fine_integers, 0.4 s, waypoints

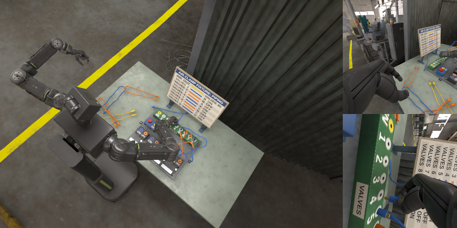R 556 -279 93, 39 -66 -64, 86 51 0, 2, tips 12 29 104, 13 49 105, 5 38 52, -9 36 47, -18 35 43. L 374 420 397, -15 -55 -82, -97 25 0, 14, tips 12 -21 104, 13 -58 105, 5 -36 62, -9 -34 55, -18 -33 50. Base. Camera -66 -526 1652, 38 19 -90, 62 -78 10
55557,-27927,9335,11571,20217,-5397,186,1158,2907,10403,1322,4928,10513,530,3776,5239,-853,3621,4705,-1833,3540,4301,37351,41980,39694,15970,-20690,5018,1373,1243,-2080,10438,1299,-5791,10504,537,-3635,6188,-852,-3392,5512,-1813,-3288,5000,0,0,0

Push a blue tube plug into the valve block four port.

55561,-27920,9340,11572,20213,-5392,0,1566,5493,9213,1919,2252,9019,527,3781,5237,-862,3643,4687,-1801,3543,4310,37335,41978,39699,15974,-20693,5011,1370,1221,-2067,10414,1278,-5741,10471,533,-3571,6124,-853,-3380,5450,-1793,-3290,5009,0,-17,0
